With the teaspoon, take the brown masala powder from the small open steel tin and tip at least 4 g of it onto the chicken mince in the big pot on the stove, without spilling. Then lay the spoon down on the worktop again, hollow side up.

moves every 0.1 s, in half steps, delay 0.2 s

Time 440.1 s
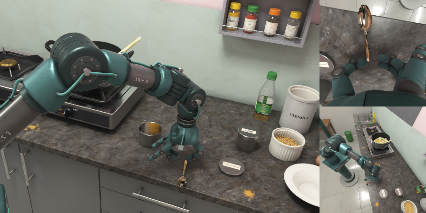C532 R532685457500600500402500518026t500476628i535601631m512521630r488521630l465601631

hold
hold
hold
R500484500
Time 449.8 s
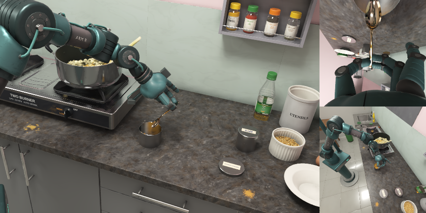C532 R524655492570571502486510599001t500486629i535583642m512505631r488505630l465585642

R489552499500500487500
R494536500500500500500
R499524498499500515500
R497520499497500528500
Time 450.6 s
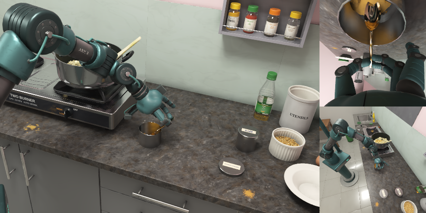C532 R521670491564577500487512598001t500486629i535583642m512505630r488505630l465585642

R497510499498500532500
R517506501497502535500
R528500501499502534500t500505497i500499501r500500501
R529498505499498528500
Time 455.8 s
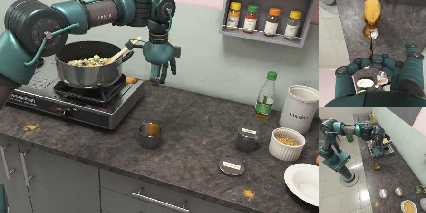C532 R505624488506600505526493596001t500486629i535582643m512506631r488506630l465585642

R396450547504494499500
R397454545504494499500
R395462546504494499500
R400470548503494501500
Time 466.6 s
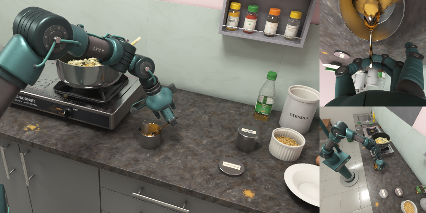C532 R524669493553585507470510595001t500486629i535582643m512505631r488506631l465582643

R480506490506500485500
R480514490499500504500
R484516489494500519500
R485518488491498528500
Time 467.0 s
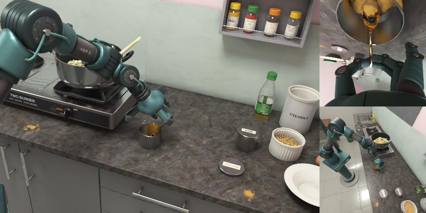C532 R520670492564576513469510595001t500486629i535582643m512505630r488506631l465582643

R495514491490500533500
R510510499489502537500
R520506504489504537500
R526504502490508539500
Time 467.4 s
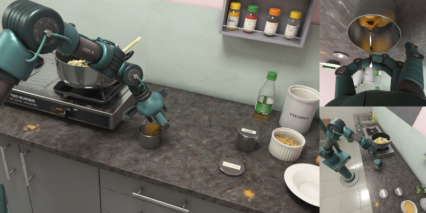C532 R518673490549587508467510594001t500486629i535582643m512506631r488506631l465582643

R522504495490512539500
R522504489490516539500
R517494488491514535500
R517480494494512527500
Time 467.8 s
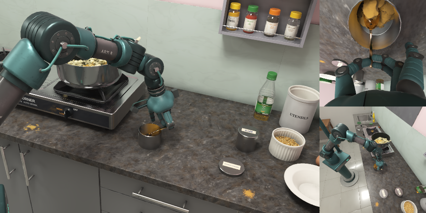C532 R521674490526597500470509595001t500486629i535582643m512506631r488506631l465582643

R515464501497508518500
R517456507
R515458506501500504500
R508476504
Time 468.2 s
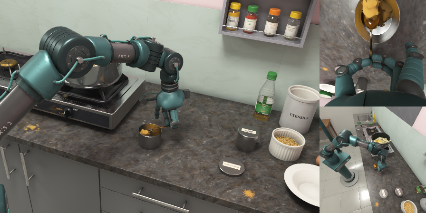C532 R524669489510599495475508597001t500486629i535582643m512506631r488506631l465582643

hold
hold
hold
hold
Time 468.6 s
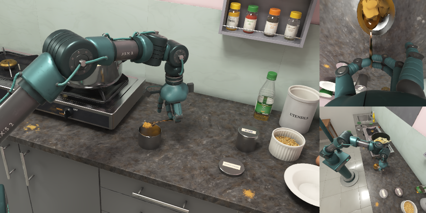C532 R526665490509599495475507597001t500486629i535582643m512506631r488506631l465582643

R502484493503510501500
R501466485506520504500
R494442477508532506500
R484428476509536508500
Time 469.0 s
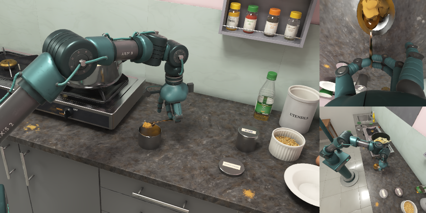C532 R526662489508600496480505598001t500486629i535582643m512506631r488506631l465582643

R470410478509540508500
R462400481508542506500
R456398487507540502500
R456402494506536500500
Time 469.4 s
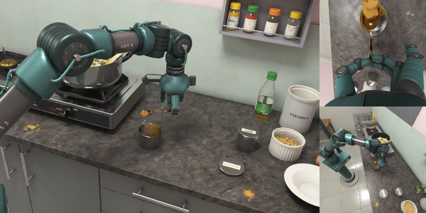C532 R522650485504600500502500600001t500486629i535582643m512506631r488506631l465582643

R444410508506526498500
R430414523506516498500
R413422537505508496500
R407432544505502496500
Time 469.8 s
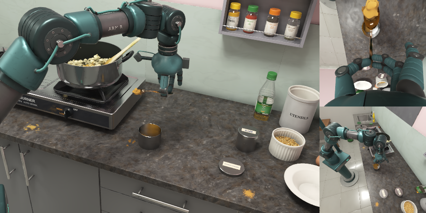C532 R512631485505600503523495597001t500486629i535582643m512506631r488506631l465582643

R400440548
R398444547504496499500
R393448546504496501500
R391452545506494500500
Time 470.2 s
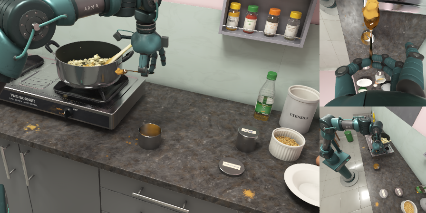C532 R495619493507600506524492597001t500486629i535582643m512506631r488506631l465582643

R391462547504494501500
R396470549504494501500
R415482562
R439490575504496499500
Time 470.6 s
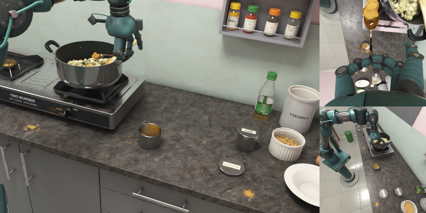C532 R474610501507599510521489597001t500486629i535582643m512505631r488506631l465582643

R461496599508498497500
R477498613513498496500
R485500621515498495500
R485500614515498495500
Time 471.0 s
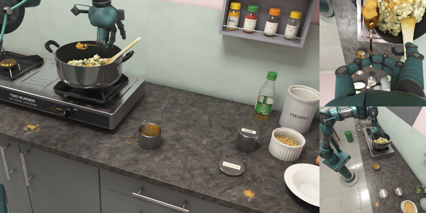C532 R463608517508599513519485597001t500486629i535582643m512505631r488506631l465582643

R488500590513498496500
R489500563513496494500
R491494537516488491500
R492488522520482485500
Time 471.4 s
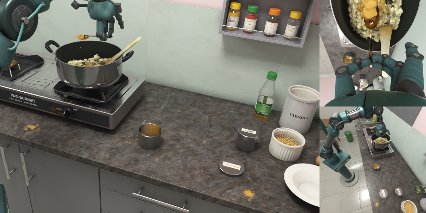C532 R460608536511597522517477596001t500486629i535582643m512505631r488506631l465582643

R496484512525478479500
R497482509528476476500
R498486507529476473500
R499488503529478473500
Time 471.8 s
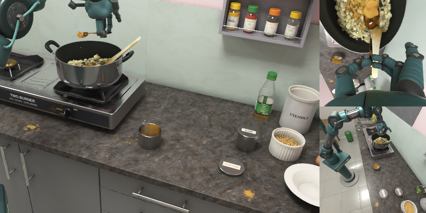C532 R459606541518592536503463593001t500486629i535582643m512505631r488506631l465582643

R496496501529480473500
R496500501528480472500
R495508504528482472500
R495510504530486471500
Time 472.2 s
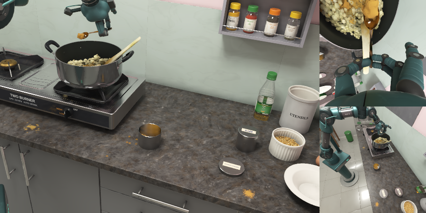C532 R459604542526579555483448584001t500486629i535582643m512505631r488506631l465582643

R492510503531488473500
R491506499533490472500
R490504495533490472500
R489502491535492472500
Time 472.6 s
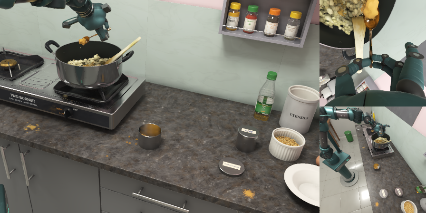C532 R458605543533562572465438570001t500486629i535582643m512505631r488506631l465582643

R487500485533492472500
R484496482533494472500
R482496478530496475500
R485496480527498480500
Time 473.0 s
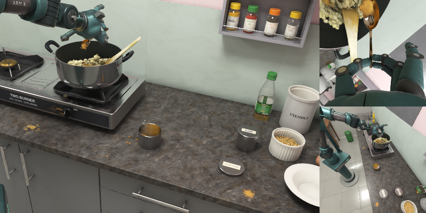C532 R455605542537538584450432553001t500486629i535582643m512505631r488506631l465582643

R491498486517498488500
R496500493
hold
R500500500
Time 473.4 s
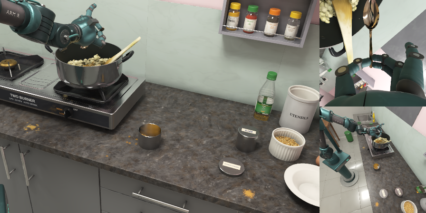C532 R453604538539521590441431542001t500486629i535582643m512505631r488506631l465582643

hold
hold
R506484504491500503500
R510470505479500507500
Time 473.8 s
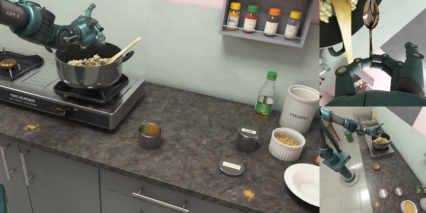C532 R453604538539521590441431542001t500486629i535582643m512505631r488506631l465582643

R513456496469500508500
R513460481461500509500
R509468459458500506500
R508482442457498504500
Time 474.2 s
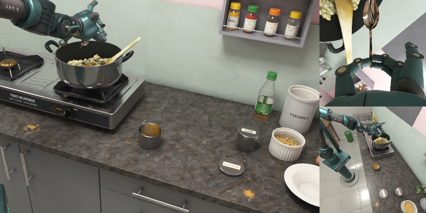C532 R455600538538534586443435551001t500486629i535582643m512505631r488506631l465582643

R510490427458496499500
R514496422457492497500
R520498422458490493500
R534502423459488491500
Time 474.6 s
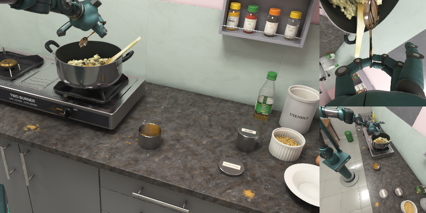C532 R457596527536557574443451566001t500486629i535582643m512505631r488506631l465582643

R555514431459488491500
R577528439461490492500
R594546446462492494500
R597552451466492494500
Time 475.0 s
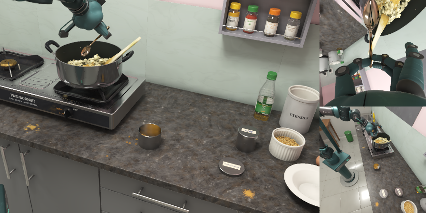C532 R464598513535572559435473571001t500486629i535582643m512505631r488506631l465582643

R599558454470492497500
R601560454470492499500
R598564453473492501500
R596564451473492503500
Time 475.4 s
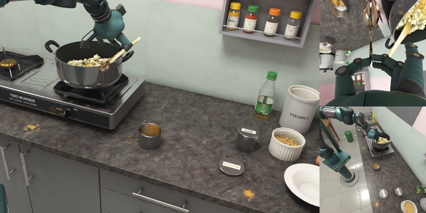C532 R482608503535582545430490571001t500486629i535582643m512505631r488506631l465582643

R593566450475492502500
R590568449474492504500
R587570446475490506500
R587572446475488508500
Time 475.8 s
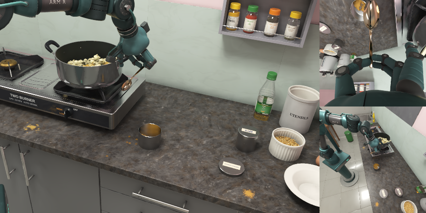C532 R500620494531589532427501568001t500486629i535582643m512505631r488506631l465582643

R587574446478486511500
R586578448477482514500
R585580453477480514500
R583582458480476515500
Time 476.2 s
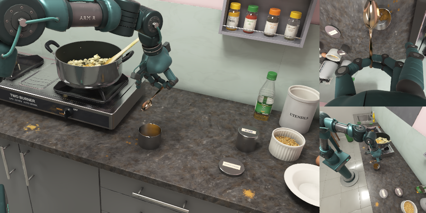C532 R517634484523595520421507561001t500486629i535582643m512505631r488506631l465582643

R580588456482474516500
R576592456485472518500
R566598457487470517500
R558602458489472518500
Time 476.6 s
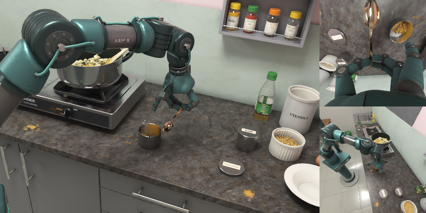C532 R532650475511599510411505546001t500486629i535582643m512505631r488506631l465582643

R544606462491476518500
R531606466495482516500
R515596476498490513500
R507586483500496513500
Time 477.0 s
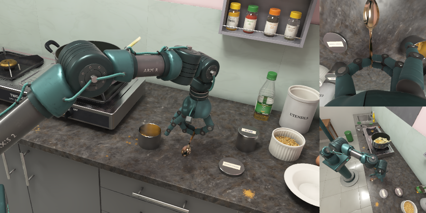C532 R542669467498600504405497530001t500486629i535582643m512505631r488506631l465582643

R502568493
R501552497499500504500
R500538500501500502500
R500532500
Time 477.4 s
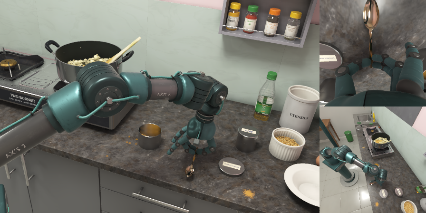C532 R543685465491600503404490527001t500486629i535582643m512505631r488506631l465582643

R500520500
Rt500504497m500498500r500498499
R500502500
hold
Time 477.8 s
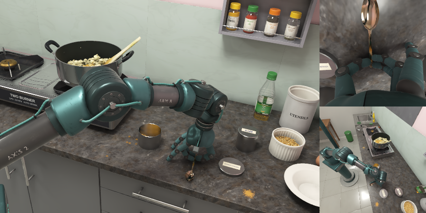C532 R543690465490599503404489527001t500486629i535582643m512505630r488505631l465582643

hold
Rt500502498m500499500r500499499
Rt500500501m500499500r500499500
Rt500499500m500501500r500501500
hold
Rt500499500m500502500r500502500
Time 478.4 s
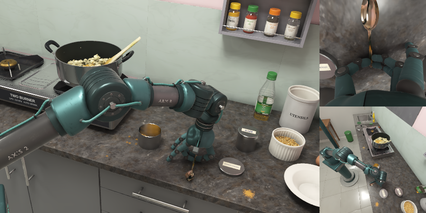C532 R543690465490599503404489527002t500485629i535582643m512505630r488505631l465582643

Rt500498500m500502500r500502500
Rt500495499i500501499m500505500r500506500l500501499
Rt500492499i500510494m500510500r500511499l500510494
Rt500490501i500511493m500513501r500513500l500515491
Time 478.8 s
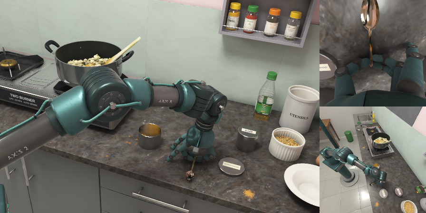C532 R543690465490599503404489527005t500484629i535582643m512507630r488507631l465582643

Rt500493500i500516489l500514491
Rt500497500i500512491l500510493
Rr500502500l500506495
Ri500504497l500504497
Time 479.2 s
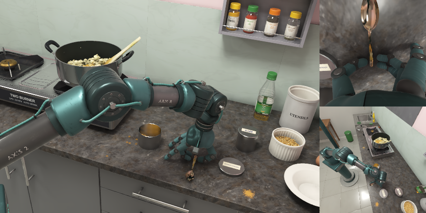C532 R543690465490599503404489527025t500476629i535596634m512520631r488520631l465597634

Rt500501500i500502498
R501490502499500498500i500501499l500503497
R501472504498500494500
R499450504499500492500t500497500i500504497m500503500r500503500
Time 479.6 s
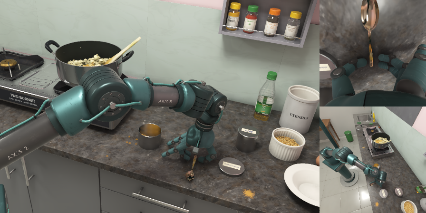C532 R543690465490599503404489527027t500476628i535601630m512521631r488521631l465601631

R497436503499500490500t500493500m500507500r500507500l500503497
R491420499499500490500t500490501i500502498m500510500r500510500
R485404494499500490500t500488504m500511503r500511503
R479392488499500490500t500487509m500511508r500511508
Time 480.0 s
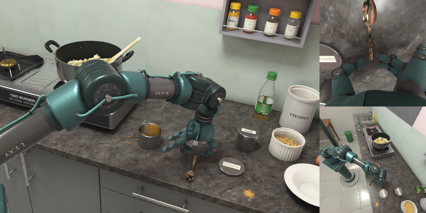C532 R543681465495600503404495527033t500474628i535603629m512525631r488525631l465600631

R473390484501500489500t500487512m500508510r500508510
R471402482501500491500t500488513m500511512r500511512
R475424483500500494500t500487509m500510508r500510508
R482450489499500496500t500488505m500512505r500512505
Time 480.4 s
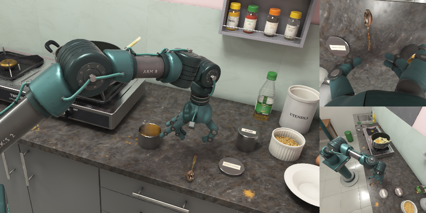C532 R540661463502600503404501527061t500460637i535602629m512539640r488539640l465600631

Rt500488501m500511501r500511501
Rt500488500m500511500r500511500
Rt500489500m500511500r500511500
Rt500489499m500511500r500511500
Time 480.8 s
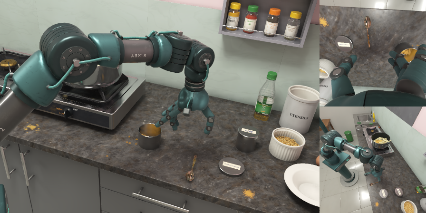C532 R537652461505600503404504527091t500445645i535602629m512553647r488553647l465600631

Rt500489500m500511500r500511500
Rt500488500m500511500r500511500
Rt500493501m500508500r500508500
Rt500494500
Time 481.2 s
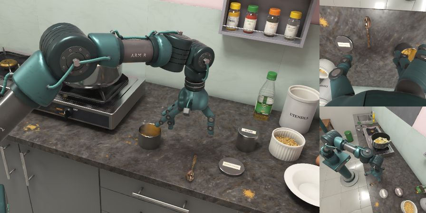C532 R537652461505600503404504527121t500431645i535602629m512570647r488570647l465600631

Rt500496499
Rt500497499
hold
hold
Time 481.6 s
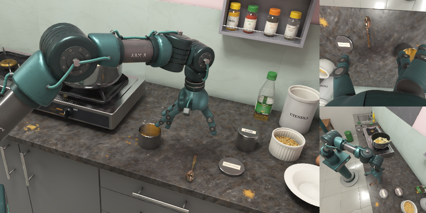C532 R537652461505600503404504527126t500426645i535602629m512574647r488574647l465600631

hold
hold
hold
hold
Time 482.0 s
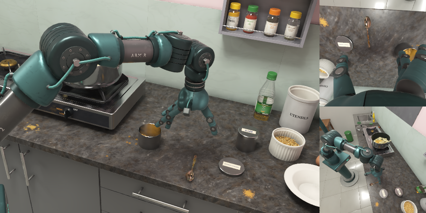C532 R537652461505600503404504527126t500424644i535602629m512574647r488574647l465600631

hold
hold
hold
hold
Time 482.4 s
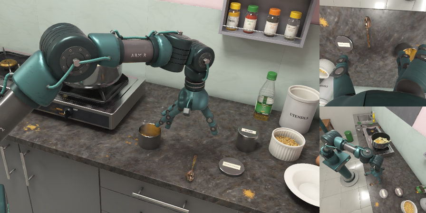C532 R537652461505600503404504527126t500424644i535602629m512574647r488574647l465600631

done
